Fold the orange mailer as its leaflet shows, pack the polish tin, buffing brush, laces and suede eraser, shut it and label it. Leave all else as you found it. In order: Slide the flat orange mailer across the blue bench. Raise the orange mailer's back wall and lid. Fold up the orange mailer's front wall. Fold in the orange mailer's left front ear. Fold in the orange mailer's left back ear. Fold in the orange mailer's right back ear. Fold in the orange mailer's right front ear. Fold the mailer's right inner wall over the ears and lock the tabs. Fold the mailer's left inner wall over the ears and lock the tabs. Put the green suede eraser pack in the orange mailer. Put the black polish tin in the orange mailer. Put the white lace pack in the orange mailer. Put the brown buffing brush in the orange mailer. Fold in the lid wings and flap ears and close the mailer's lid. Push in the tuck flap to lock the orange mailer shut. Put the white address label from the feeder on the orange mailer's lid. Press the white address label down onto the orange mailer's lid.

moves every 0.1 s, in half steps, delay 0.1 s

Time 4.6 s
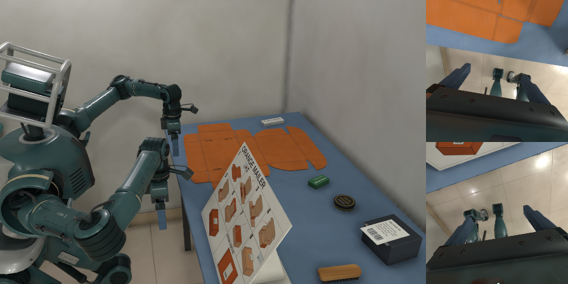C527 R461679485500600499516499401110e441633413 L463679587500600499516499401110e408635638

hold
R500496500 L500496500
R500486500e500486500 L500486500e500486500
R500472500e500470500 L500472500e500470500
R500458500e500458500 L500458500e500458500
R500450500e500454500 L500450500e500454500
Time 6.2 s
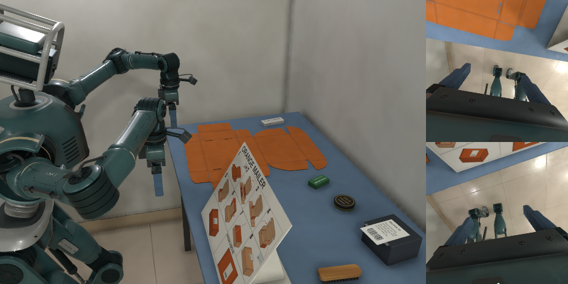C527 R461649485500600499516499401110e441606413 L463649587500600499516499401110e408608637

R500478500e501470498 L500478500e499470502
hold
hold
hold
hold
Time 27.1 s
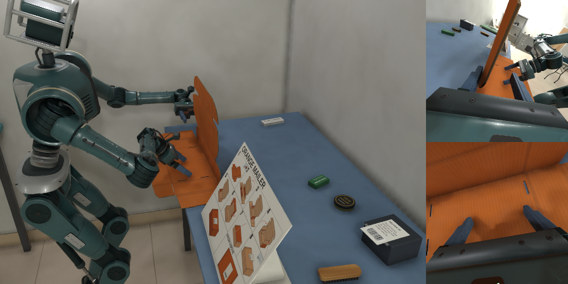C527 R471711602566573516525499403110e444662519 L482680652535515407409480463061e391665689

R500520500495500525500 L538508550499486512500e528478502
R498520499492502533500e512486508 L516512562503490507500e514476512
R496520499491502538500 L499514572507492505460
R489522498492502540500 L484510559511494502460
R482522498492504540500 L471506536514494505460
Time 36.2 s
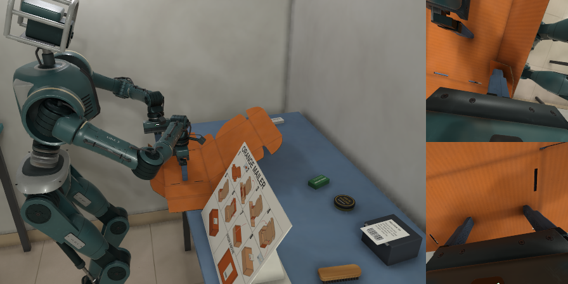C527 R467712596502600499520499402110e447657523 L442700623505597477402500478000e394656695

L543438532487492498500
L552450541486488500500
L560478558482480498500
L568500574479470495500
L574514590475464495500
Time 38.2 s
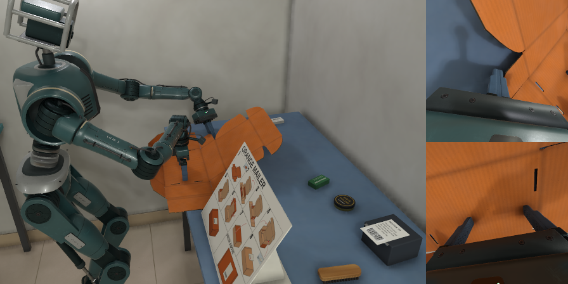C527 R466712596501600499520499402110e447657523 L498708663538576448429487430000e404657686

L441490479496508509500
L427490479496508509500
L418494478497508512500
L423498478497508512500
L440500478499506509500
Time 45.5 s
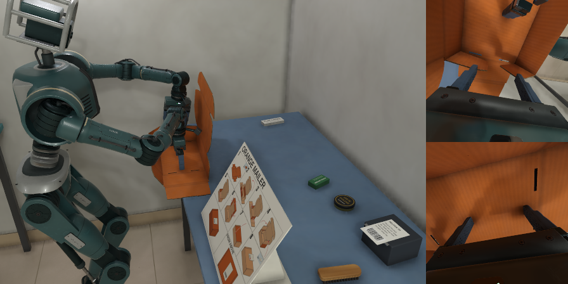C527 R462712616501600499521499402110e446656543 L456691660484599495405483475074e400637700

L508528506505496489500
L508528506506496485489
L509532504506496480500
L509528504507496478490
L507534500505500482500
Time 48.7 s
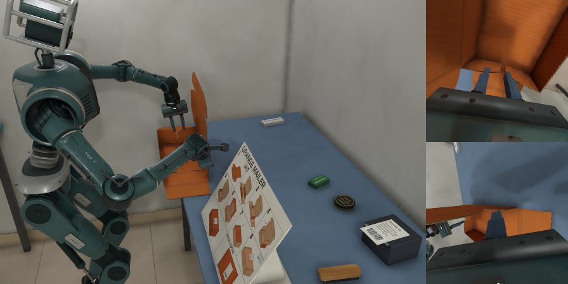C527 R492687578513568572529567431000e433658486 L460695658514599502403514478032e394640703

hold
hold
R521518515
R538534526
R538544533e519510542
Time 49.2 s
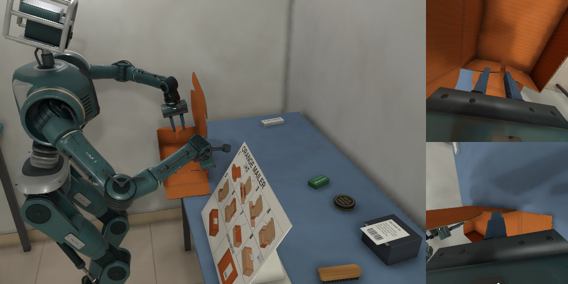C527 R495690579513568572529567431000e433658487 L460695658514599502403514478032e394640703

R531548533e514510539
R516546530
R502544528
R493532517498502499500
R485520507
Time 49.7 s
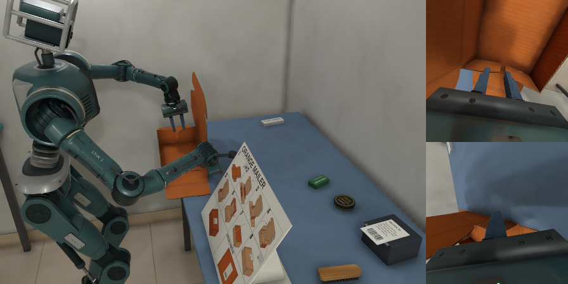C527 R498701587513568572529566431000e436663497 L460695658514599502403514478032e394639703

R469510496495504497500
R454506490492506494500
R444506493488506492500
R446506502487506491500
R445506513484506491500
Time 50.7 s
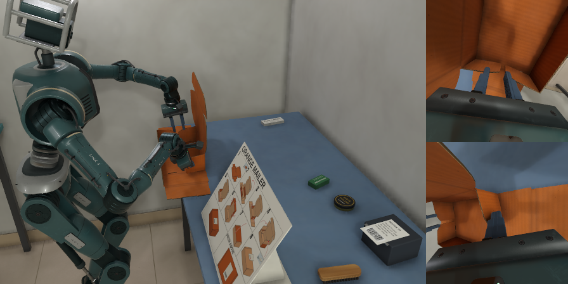C527 R475702595530580552531544416000e432667496 L460695658514599502403514478032e394639703

R491504562480502494500
R504504561479502495500
R516504557479500498500
R526502554479500498500
R535502548482500498500
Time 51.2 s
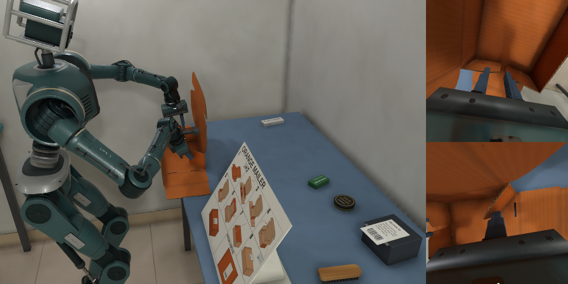C527 R475702608534586538532527409000e438667514 L460695658514599502403514478032e394639703

R536502539486498500500
R526502523
R510502510497500501500
hold
hold
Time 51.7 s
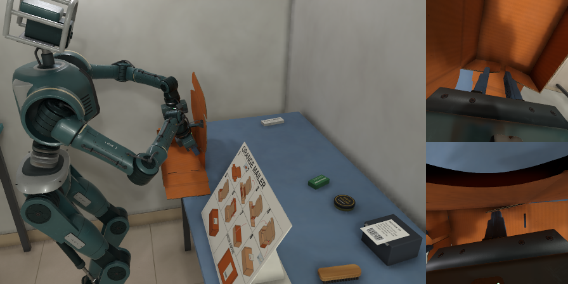C527 R481702615535589530532519407000e443664527 L460695658514599502403514478032e394639703

hold
hold
R504506501
hold
hold
R506504502
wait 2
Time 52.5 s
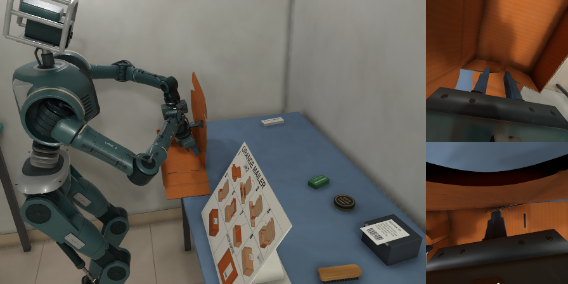C527 R481702615535589530532519407000e443664526 L460695658514599502403514478032e394639703

hold
R488486489505498503500e504496476
R473468476510496507500
R460448466513492509500
R451438462513488509500
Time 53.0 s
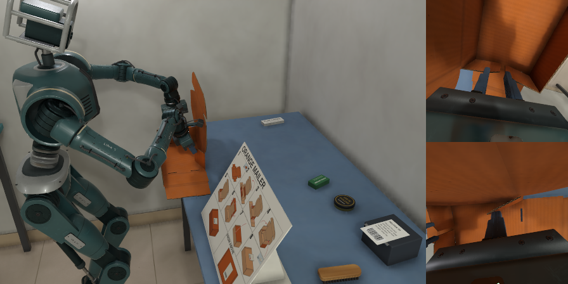C527 R476695610531588537534526410000e443663518 L460695658514599502403514478032e394640703

R445446453513486509500
R443468442512486511500
R438486424512488511500
R433500410512488511500
R429506403512488511500
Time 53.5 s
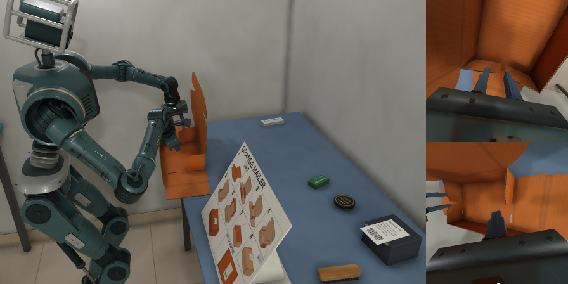C527 R459686592519584551541540418000e434663494 L460695658514599502403514478032e394640703

R431510406512488511500e427468373
R435524424509492508500e430464394
R445540443504496505500
R462548471
R478548493501498503500
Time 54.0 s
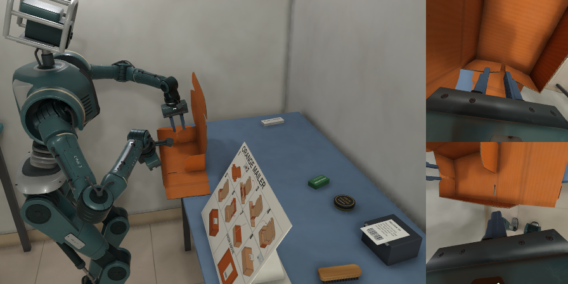C527 R443693574511581557543548424000e417657471 L460695658514599502403514478032e394640703

R492546512
R501544520
R508532520497500501500
R517518514
R536508510495500504500
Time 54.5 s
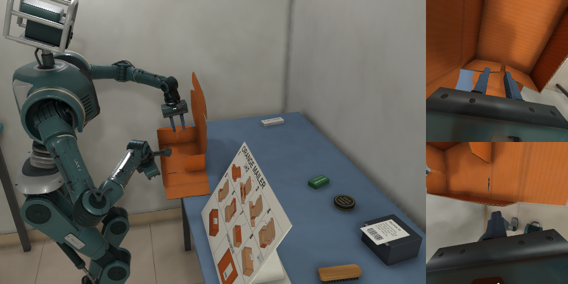C527 R442702577511581557544548424000e416661473 L460695658514599502403514478032e394640703

R551502511491500506500
R558498515490502508500
R556500521487502508500
R552500531485502511500
R545500541482502512500
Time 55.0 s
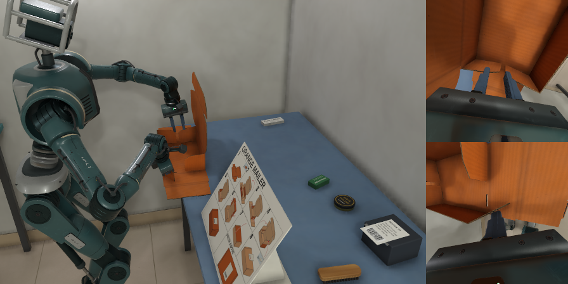C527 R454702581506587550540543419000e425663482 L460695658514599502403514478032e394640703

R536500546482502512500
R527500552483502510500
R514502558483502510500
R504502561482504512500
R493502560481504514500
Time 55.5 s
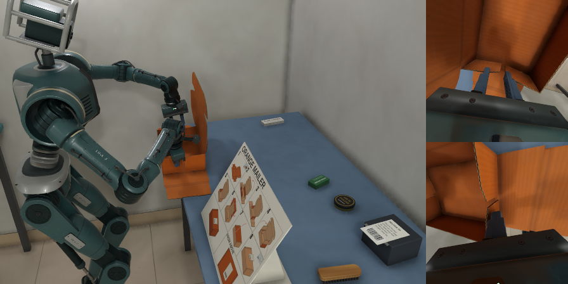C527 R461701595496594533534533412000e440664507 L460695658514599502403514478032e394640703

R482504558481504514500
R471504550481506514500
R463504543481506514500
R457504534482506512500
R458504527485504511500
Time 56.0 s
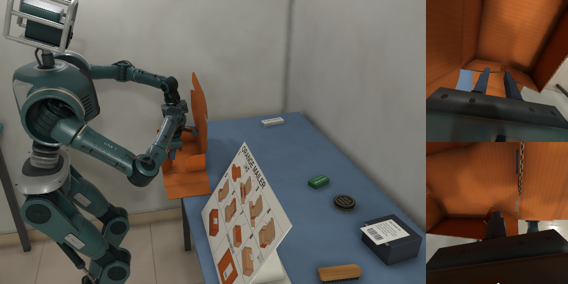C527 R454702606486597518527521406000e443663523 L460695658514599502403514478032e394640703

R474504516
R493502507498502503500
hold
hold
hold
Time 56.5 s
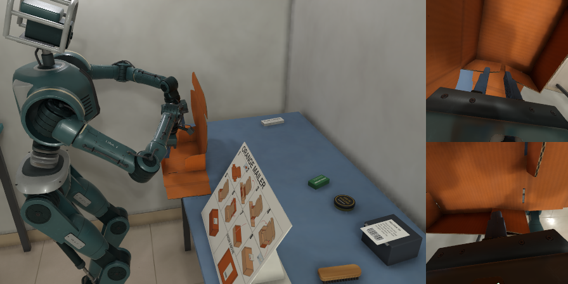C527 R449702609483598514524518405000e443664530 L460695658514599502403514478032e394640703

hold
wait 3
R513484495498500492500
R523462487497504483500
R530444484497510483500
R529438483501514488500e525460478
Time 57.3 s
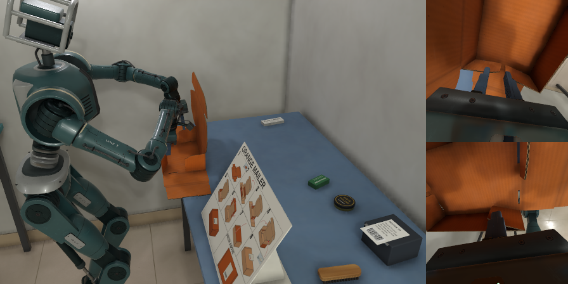C527 R453694606493599513523514404000e445660528 L460695658514599502403514478032e394640703

R524452473506512492500e524458458
R518474456509510494500e510478436
R510498432515506496500e485506405
R507510412521504495500e463516373
R505518397523504494500
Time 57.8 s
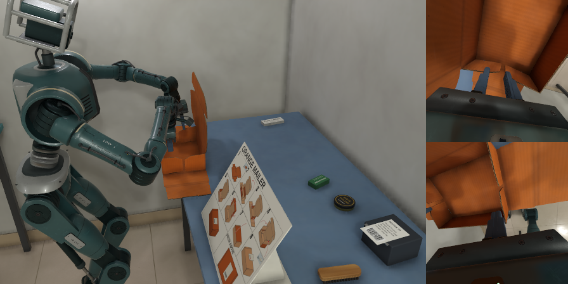C527 R456688591501597525516524404000e444657507 L460695658514599502403514478032e394639703

R505518390525502495500e421510349
R505520387525502495500
R505524390526504494500
R508542399525504493500
R512562409522504493500
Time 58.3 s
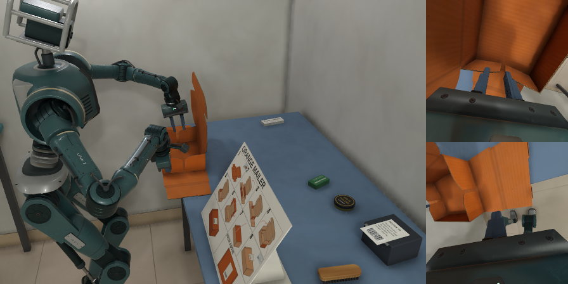C527 R456694562507588547515546412000e419652469 L460695658514599502403514478032e394639703

R514580423522506493500
R515588435519508494500
R513576453513506495500
R511556466511504495500
R507532483
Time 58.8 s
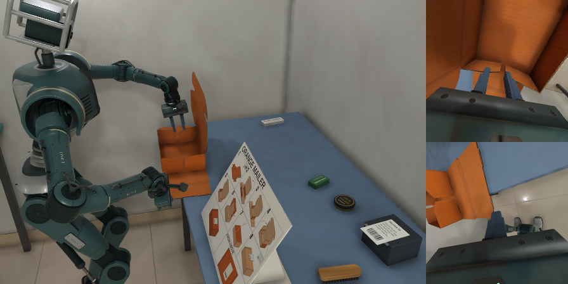C527 R458714546515579560514558420000e405645458 L460695658514599502403514478032e394639703

hold
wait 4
R503500502
hold
hold
hold
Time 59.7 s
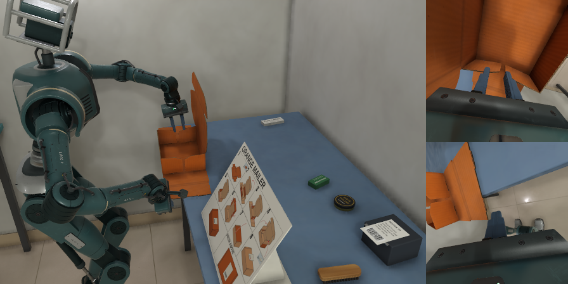C527 R458715545515578560514559420000e405645458 L460695658514599502403514478032e394639703

R502524511
R501544520
R500548524
R503540524
R501528530
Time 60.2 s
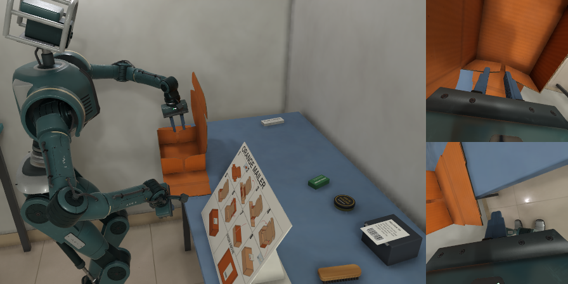C527 R458722549515578561514559420000e406651461 L460695658514599502403514478032e394639703

R502516536
R503504531
R503494521
R500478514
R500462510
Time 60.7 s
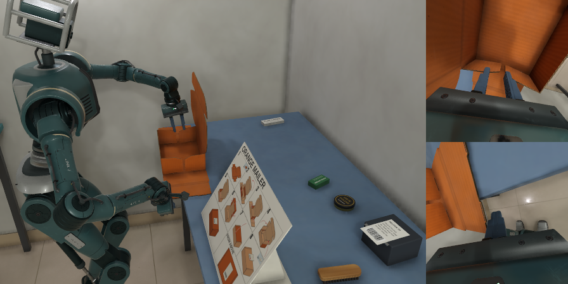C527 R458723556515578560514559420000e407657465 L460695658514599502403514478032e394639703

R500444510
R501436513
R502432518499500502500
R500432524498498503510
R500436532498498503508
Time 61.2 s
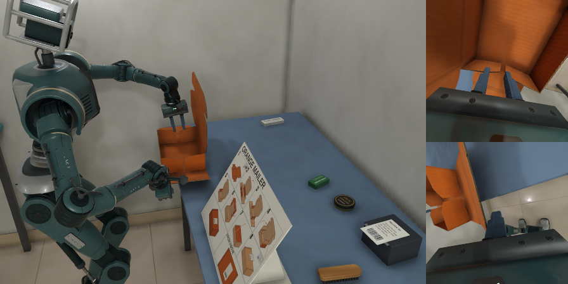C527 R458706559515579560514558420000e410652464 L460695658514599502403514478032e394639703

R500442536495498504515
R501446542491496503500e545510531
R502450543485496504516
R503458546481496504500
R503462548478496504514
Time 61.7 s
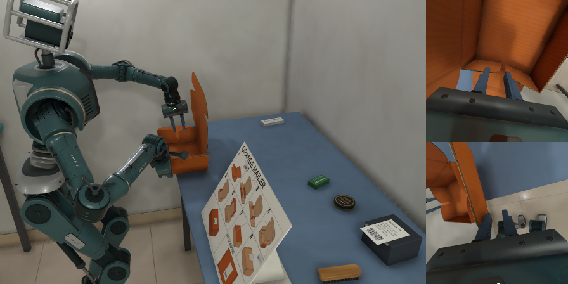C527 R458691569511585552515550415026e422656473 L461695658514599502403514478032e394640703

R503470553472496505500
R502474554469496506514
R504480558467496506500
R505486559467498506514
R504492561467498506500e560476614
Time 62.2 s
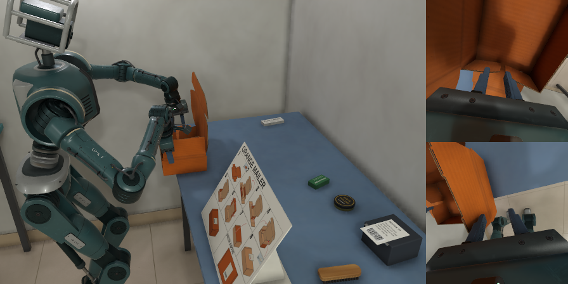C527 R458684583505596526517525405058e442656500 L461695658514599502403514478032e394640703

R504500561467498506504e554458605
R509508557471498507500e544450588
R512516550479500505500e529458568
R516526540486500503500e514478553
R518536534491500503500
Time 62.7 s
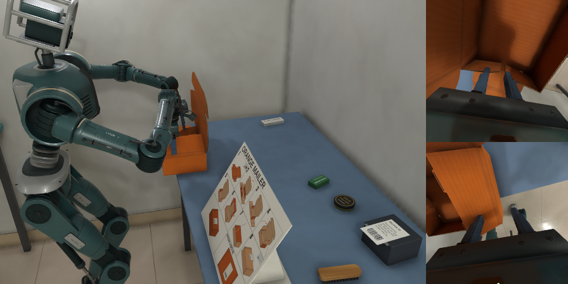C527 R460686596501600502518502402062e452646521 L461695658514599502403514478032e394640703

R520544528
R518550520497502501500
R518550510
R517548504498502499493
R509544504494500498500
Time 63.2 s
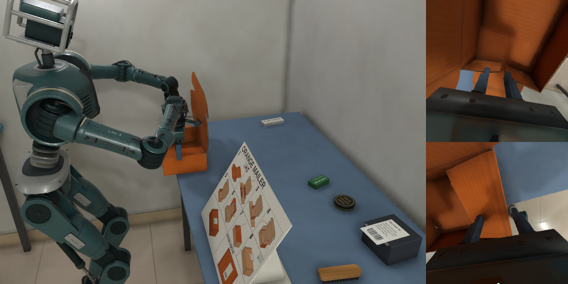C527 R463697600500600500517500401059e451650527 L461695658514599502403514478032e394640703

R505540503489500498491
R503542502487500498500
R502544497488500499493
R503538492491500499500
R502536494496500499489 L495534507501500506500
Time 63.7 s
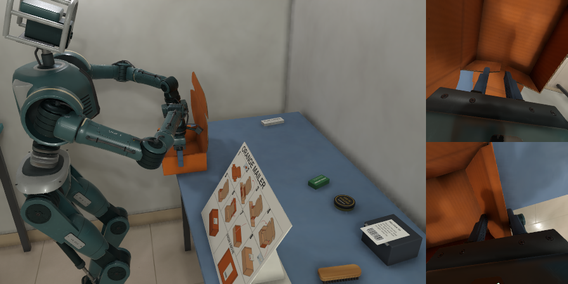C527 R464705599502600491517491402043e450651530 L461695658514599502403514478033e394640703

R503522492502500501500
R502514497511500502490
R503512492512502503490
R503510492512502503490
R503508492509502504490
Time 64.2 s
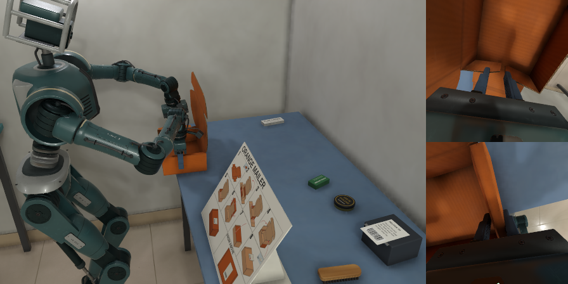C527 R464707598501600500518499402027e449653525 L461695658514599502403514478032e394640703

R502506494508502503490 L495532507
R502506497503502502490
R501506498501502503490
hold
R501506503499502502500
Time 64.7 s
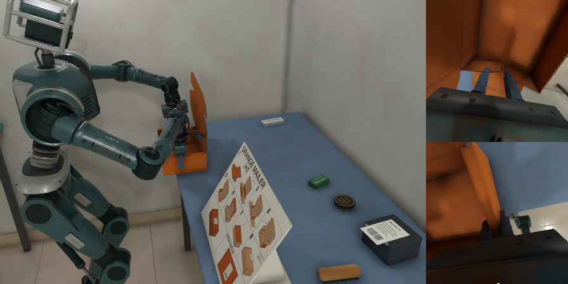C527 R465707596500600505518505402015e448654520 L461695658514599502403514479032e394640703

R501506503499502502500
R501504503496502502500
R501502503492502502505
R501506503492502502500
R499514504494502501505
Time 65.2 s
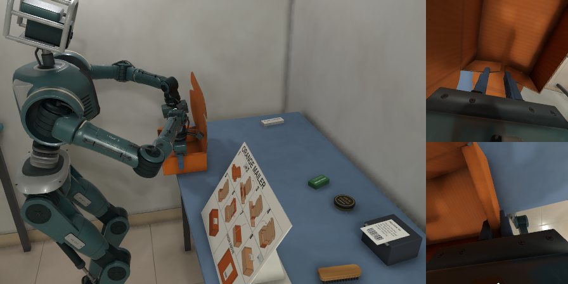C527 R465707596501600500518500402014e449654522 L461695658514599502403514479032e394640703

R499522504494502501500
R499528504
R501536503497502501500
R501542503
R499536504499502502505
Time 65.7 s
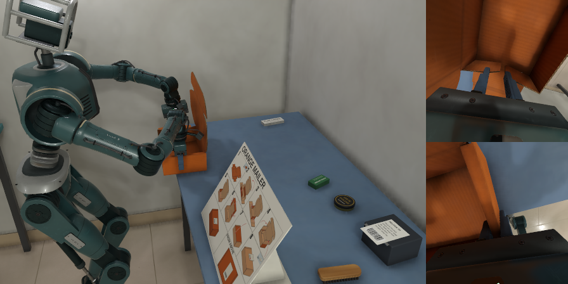C527 R465708596502600496518496402013e449654524 L461695658514599502403514479032e394640703

hold
hold
hold
R498518503502502504500e499500497 L494506513499502512468
R498510503 L489480519498504518500
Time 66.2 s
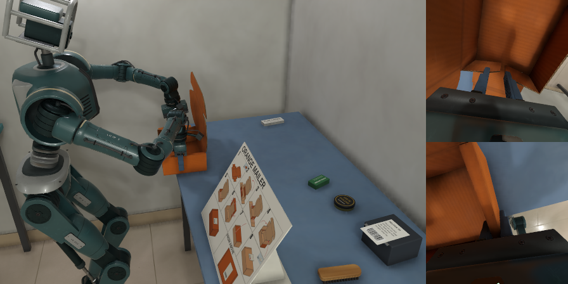C527 R465709596502600495518495402013e449654525 L461695658514599502403514479032e394640703

R498508503 L486456520495502518500
R498508499 L488436514494500515500
R502508482 L494454505493490507500
R506508463 L502478497489480498500
R508508445499498502500 L506488487485466490500
